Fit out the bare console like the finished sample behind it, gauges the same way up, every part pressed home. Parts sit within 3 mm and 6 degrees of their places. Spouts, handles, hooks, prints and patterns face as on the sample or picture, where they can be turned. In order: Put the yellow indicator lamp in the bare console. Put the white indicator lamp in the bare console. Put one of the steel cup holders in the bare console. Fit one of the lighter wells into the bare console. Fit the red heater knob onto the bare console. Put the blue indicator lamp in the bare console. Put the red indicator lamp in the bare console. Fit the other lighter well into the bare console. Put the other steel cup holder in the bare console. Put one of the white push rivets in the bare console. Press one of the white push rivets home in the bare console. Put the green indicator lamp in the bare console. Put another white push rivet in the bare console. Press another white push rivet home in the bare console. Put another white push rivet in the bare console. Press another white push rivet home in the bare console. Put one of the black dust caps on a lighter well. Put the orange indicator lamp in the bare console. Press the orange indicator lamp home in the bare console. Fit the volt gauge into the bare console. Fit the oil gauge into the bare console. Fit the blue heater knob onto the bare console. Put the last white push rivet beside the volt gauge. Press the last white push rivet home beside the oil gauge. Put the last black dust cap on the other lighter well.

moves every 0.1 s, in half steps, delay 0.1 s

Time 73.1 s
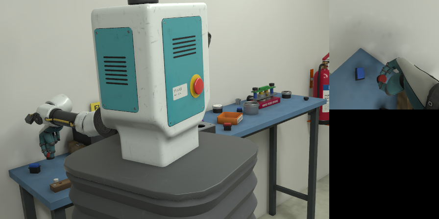C514 R385616587500600500436500577018t515531624i524564625m506565625r490541557l479541552e460572515

R536404512500510500500
R549418516500514500500r500502499
R561434520499518498500
R577452527499522498500
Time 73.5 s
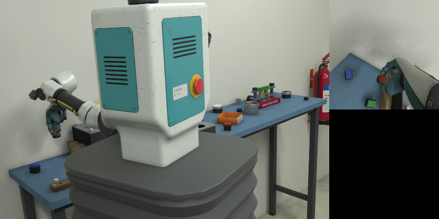C514 R395598591500600500444500583018t515531624i524564625m506565625r490543556l478542551e464574518

R586468530500524500500
R593482533500526500500
R599490536502528499500
R600496537501530497500
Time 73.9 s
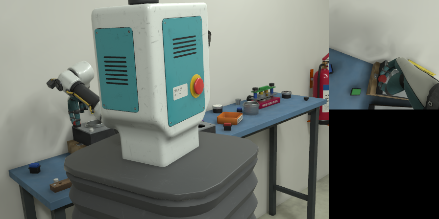C514 R415594599499600500462500592018t515531624i524564625m506565625r490543556l478542551e475579523

R603498538499530498500
R602496536500530500500
R600496537500530500500
R602496536500530500500
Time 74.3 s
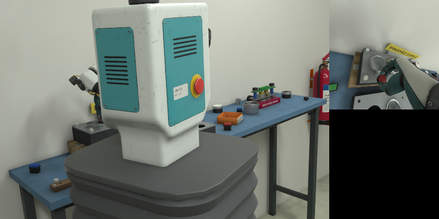C514 R438594608500600500484500599018t515531624i524564625m506565625r490543556l478542551e492581531

R602496536500530500500
R599496536499530498500
R603496538501530497500
R602502536502528499500
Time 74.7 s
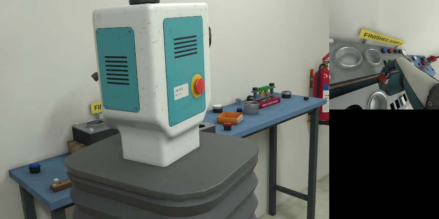C514 R461594617500600500507500600018t515531624i524564625m506565625r490543556l478542551e511577539

R599508536500528500500
R593518533500528500500
R583532529502526499500
R561546520502518499500
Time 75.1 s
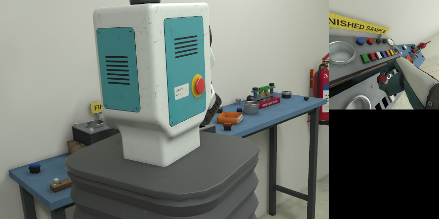C514 R482600625500600500528500596018t515531624i524564625m506565625r490543556l478542551e528571543

R536550512500510500500
R517540504500506500500
R504526500
R499510498
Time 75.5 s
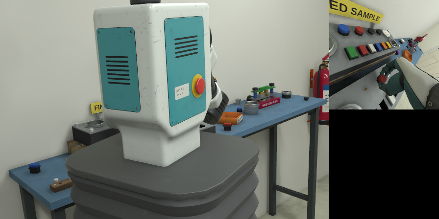C514 R487609627500600500533500594018t515531624i524564625m506565625r490543556l478542551e530572541

hold
R499496498
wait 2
R499498498501500502500
R499502498502500506500
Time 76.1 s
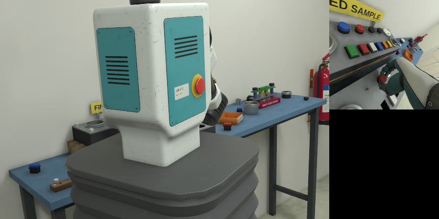C514 R487610627500600500533500594018t515531624i524564625m506565625r490543556l478542551e530573541

R501506497
R501506497
R499508498
R499508498
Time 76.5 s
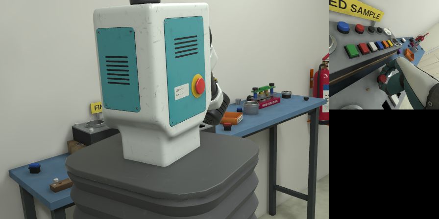C514 R487611627497600501533500594018t515531624i524564625m506565625r490543556l478542551e531573540

R499504498
hold
hold
Rt501509497i499494498m500495498
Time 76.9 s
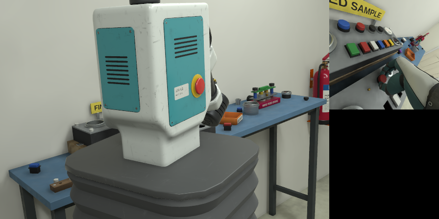C514 R486613627497600501533500594018t515531624i524564625m506565625r490543556l478542551e531573540

Rt500499500i500499500m500499500
Rt500498500i500502500m500502500
Rt500497500i500505500m500505500
Rt500497500
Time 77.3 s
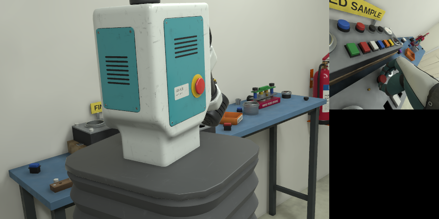C514 R486613627497600501533500594022t515529624i524565625m506566625r490543556l478542551e531573540

Rt500498500
Rt500498500r500498503l500499502
Rt500498500i500501500r500497504l501497503
R499488498r500498506l500498505
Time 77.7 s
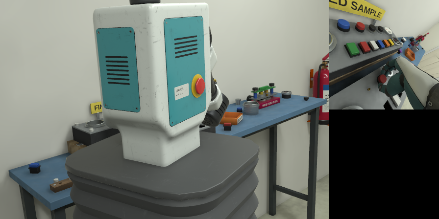C514 R487613627497600501533500594028t514526624i524569625m506569625r490542557l478541552e531573540

R499474498500500496500l500499503
R496466491498500494500t501499501m501500501r500500502l500500502
R491472475r500500502l501500502
R490488470r500500502
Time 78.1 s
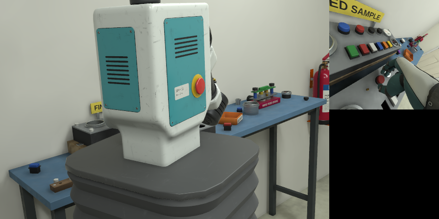C514 R486608626500600500533500594030t515524624i524569625m506570625r490541562l478539556e531573541

R495504477
R496514486r500500502l500500502
R497520492r500500502
R498522494
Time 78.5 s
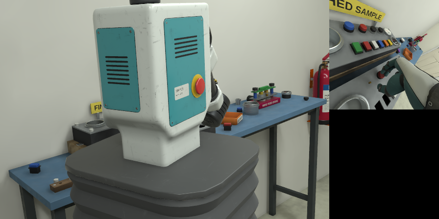C514 R485609622500600501533499594030t515524625i524569625m507569625r490541564l479539559e531574539

R499530491
R500532493i500501501m500502501
hold
Ri500503502
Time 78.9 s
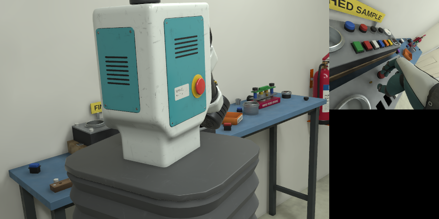C514 R485610622500600503533497594029t515524625i523568624m506568624r490541566l479539559e531575538

Rm500504502
R500530493
Ri501504502
R501532494i501505502m500505502
